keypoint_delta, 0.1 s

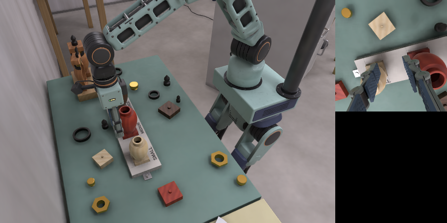R -166 623 565, 2 100 0, -39 1 92, 46. Base. Camera 1673, 0 70 71, 100 0 0

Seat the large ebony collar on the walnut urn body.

R458516523514500463482500537
